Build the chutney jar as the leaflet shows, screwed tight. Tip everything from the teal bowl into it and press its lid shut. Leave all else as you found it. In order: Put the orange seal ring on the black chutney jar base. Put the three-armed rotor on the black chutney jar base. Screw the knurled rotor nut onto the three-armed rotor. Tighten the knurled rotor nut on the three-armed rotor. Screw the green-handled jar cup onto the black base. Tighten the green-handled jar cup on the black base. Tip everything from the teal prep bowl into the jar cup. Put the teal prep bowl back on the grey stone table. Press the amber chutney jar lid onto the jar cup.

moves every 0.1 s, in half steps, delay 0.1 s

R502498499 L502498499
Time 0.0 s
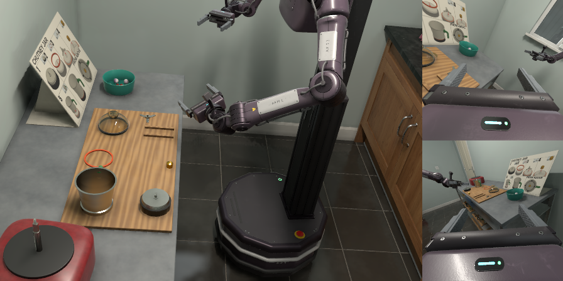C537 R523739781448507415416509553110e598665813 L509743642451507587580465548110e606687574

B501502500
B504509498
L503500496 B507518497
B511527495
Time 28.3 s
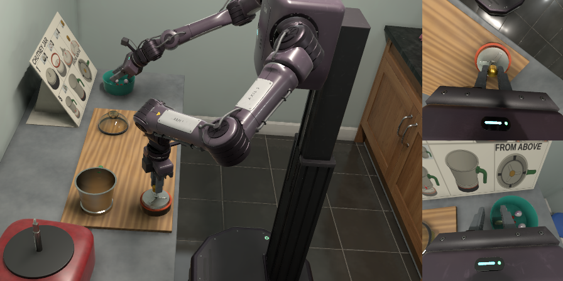C537 R429763695429569517509486599033e548685702 L485766539500600500549500413021e527673482

L502500499500498500500
hold
L504502498
L504508498
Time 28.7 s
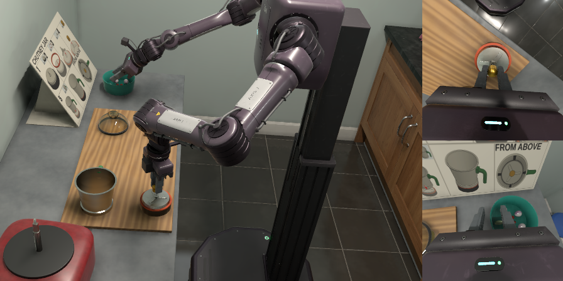C537 R429763695429569517509486599033e548685702 L485766539500600500550500413021e527673482

L504510498
L503508501
L502508499
L504508498
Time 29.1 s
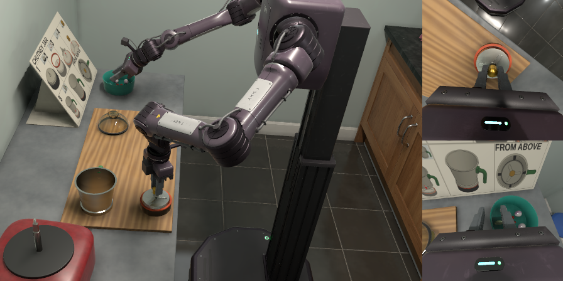C537 R429763695429569517509486599033e548685702 L485768539500600500550500413021e527674483

L504510498
L502510499
L502508499
hold
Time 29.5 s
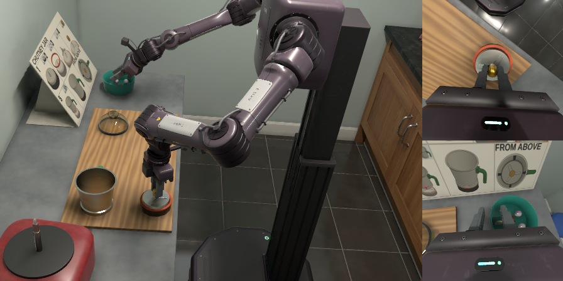C537 R429763695429569517509486599033e548685702 L485770539500600500550500413021e527675483

hold
L502506499500548500500
L502506499500598500500
L502506499500614500500e483482502
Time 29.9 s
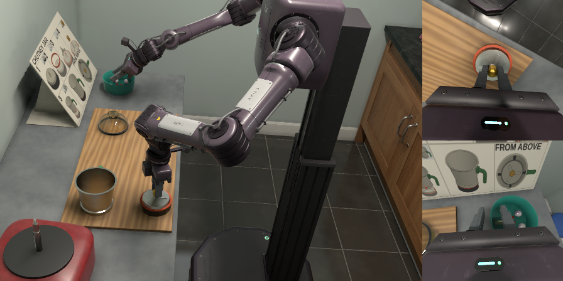C537 R429763695429569517509486599033e548686701 L485770539500600500516500401021e526673483

L502506499500614500500
L500506500500614500500
L501506502501616502500
L501506502501616502500e480480506
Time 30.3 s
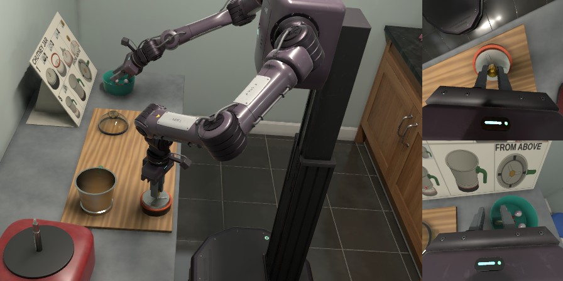C537 R429763695429569517509486599033e548686701 L485770538500600500436500423021e523669483

L502506504500616500500
L502506504500616500500
L504506503500616500500
L504506503500616500500
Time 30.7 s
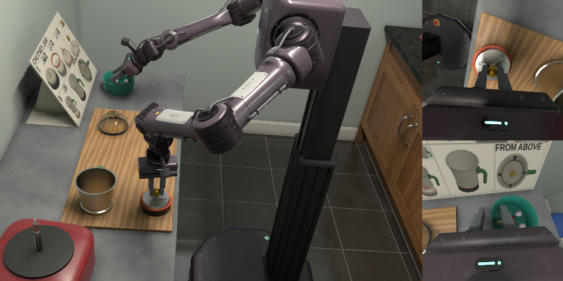C537 R429763694429569517509486599033e548685701 L484770538500600500400500500021e520665484

L505506504500616500500e480480510
L506506504500616500500
L506506504500616500500
L506506504500616500500
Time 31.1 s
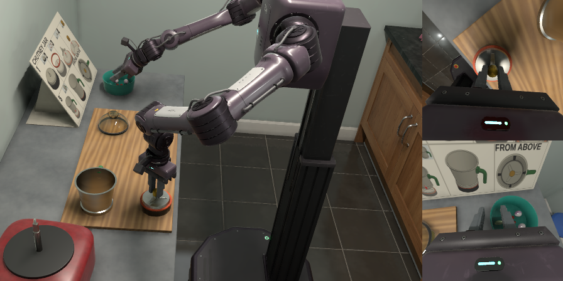C537 R429763695429569517509486599033e548685701 L484770539500600500435500576021e516660485

L508506503500616500500e480478513
L508506503500616500500
L507506501500616500500
L507506501500616500500
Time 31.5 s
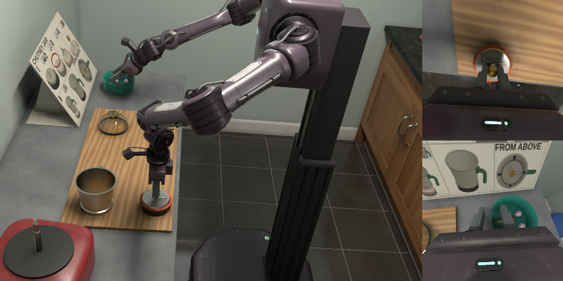C537 R429763695429569517509486599033e548685702 L484770539499600500516500599021e513655487

L509506500499616498500
L508506498499614498500
L508506498500614500500e487490514
L507506496498616501500e495502507
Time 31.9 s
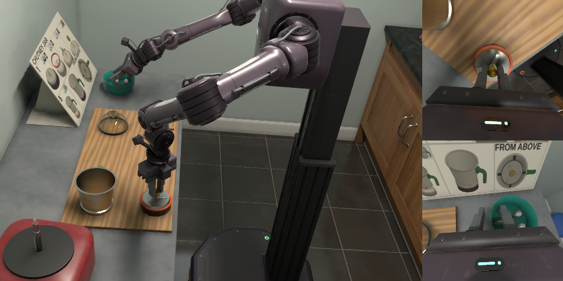C537 R429763695429569517509486599033e548685702 L484770539499600500585501552021e510651489

L505506497498616501500e497502504
L505506497497616499500e496506506
L505506497497608499510
L504506495500568500500
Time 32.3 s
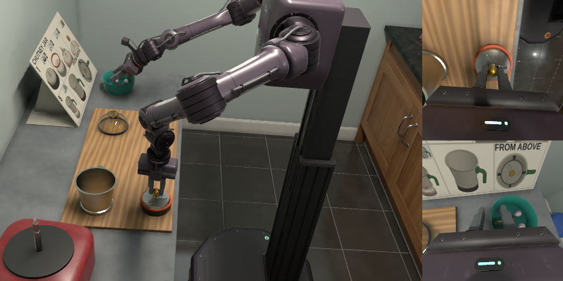C537 R429763695429569517509486599033e548685702 L485770539499600500595501470021e509650489

hold
hold
L502498499500492500500
L503498501500452500500
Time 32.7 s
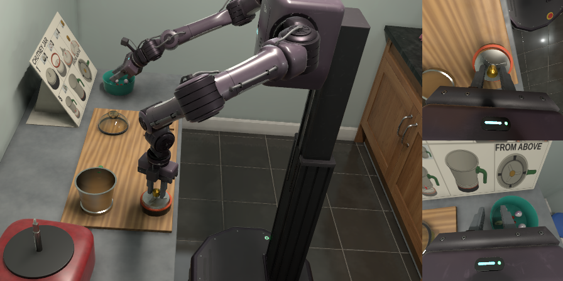C537 R429763695429569517509486599033e548685702 L485771539499600500593501463031e509650489

L503498501500410500500
L504498498500390500500
L501498497500386500500
L501500497500386500500
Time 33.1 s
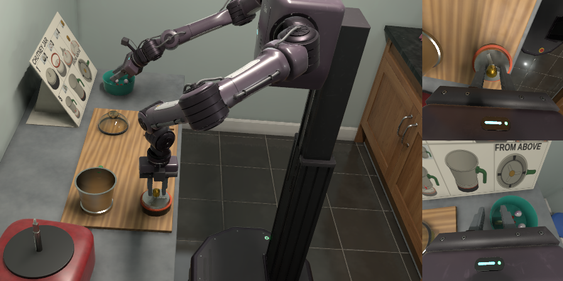C537 R429763695429569517509486599033e548685702 L485771539500600500593500537031e513655487

L502500499500386500500
L504498498500386500500e511516495
L502498499501386502500
L503498501501386502500
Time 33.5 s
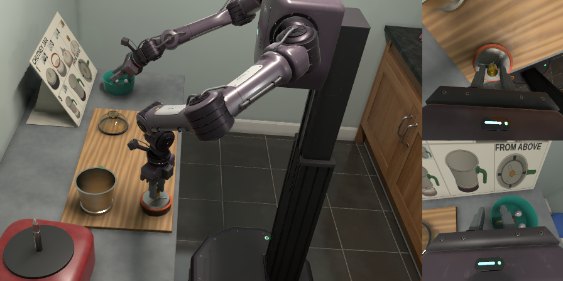C537 R429763695429569517509486599033e548685702 L485771539500600500531500595031e516660485

L504500498500386500500
L501500497500386500500
L502500499500386500500
L502498499500386500500
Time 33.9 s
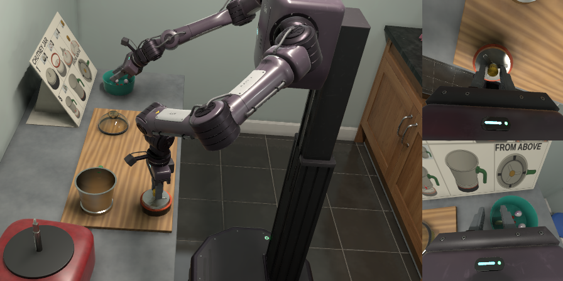C537 R429763695429569517509486599033e548685702 L485771539500600500448500585031e520665484

L502498499500386500500e509516500
L502498499500386500500
L502498499500388500500
L502500499500386500500
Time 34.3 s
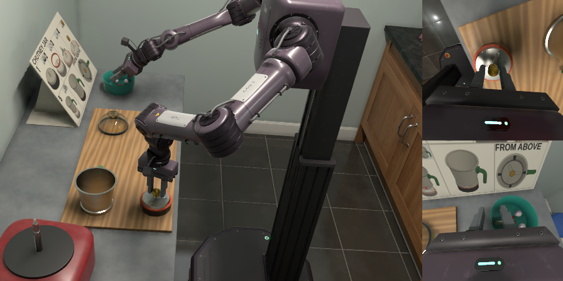C537 R429763695429569517509486599033e548685702 L485770539500600500401500516031e523669483

L502500499501386502500
L502500499501386502500e510514502
L502498499502386499500
L502498499502386499500
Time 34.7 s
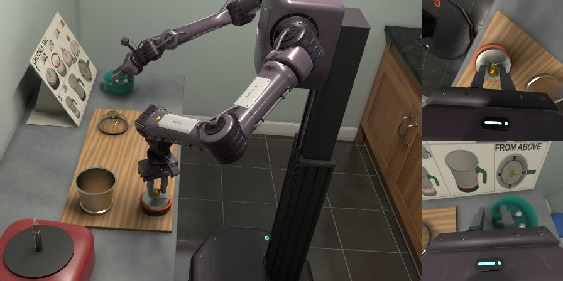C537 R429763695429569517509486599033e548685702 L485770539500600500425500434031e526673483

L503500501500386500500
L502498499500386500500
L502498499500386500500e508514503
L502498499500386500500
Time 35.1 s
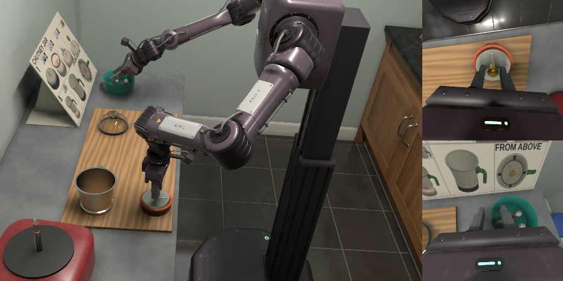C537 R429763695429569517509486599033e548685702 L485770539500600500502500400031e529677484

L502498499500394500469
L502500499500434500500
L502500499501476502500
hold
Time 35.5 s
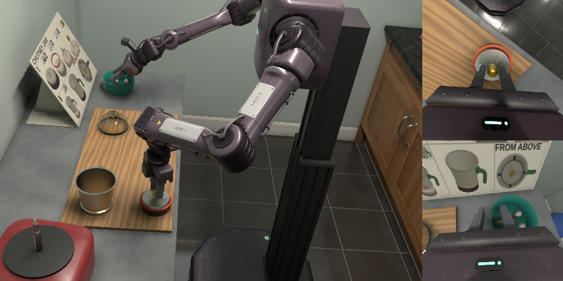C537 R429763695429569517509486599033e548685702 L485770539499600500551500414030e531679484

hold
hold
L502498499500500500500
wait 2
L502502499500548500500
